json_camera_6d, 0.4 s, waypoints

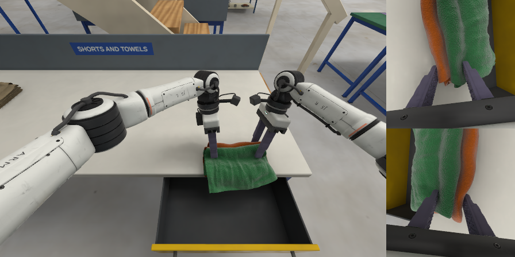R 238 78 594, -15 83 53, 0 -54 84, 50. L 76 79 596, 15 83 54, 0 54 -84, 50. Base. Head 0 49. Camera 1356, 0 -65 -76
{"right": {"position": [0.238, 0.078, 0.594], "rotation": [-0.988, -0.130, -0.082, 0.002, -0.541, 0.841], "gripper": 0.050}, "left": {"position": [0.076, 0.079, 0.596], "rotation": [0.989, -0.127, -0.078, 0.003, 0.541, -0.841], "gripper": 0.050}, "base": [0.000, 0.000, 0.000], "head": [0.000, 0.860]}

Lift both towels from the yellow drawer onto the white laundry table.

{"right": {"position": [0.238, 0.056, 0.611], "rotation": [-0.988, -0.118, -0.097, 0.002, -0.644, 0.765], "gripper": 0.050}, "left": {"position": [0.076, 0.056, 0.614], "rotation": [0.989, -0.116, -0.093, 0.003, 0.643, -0.765], "gripper": 0.050}, "base": [0.000, 0.000, 0.000], "head": [-0.001, 0.861]}
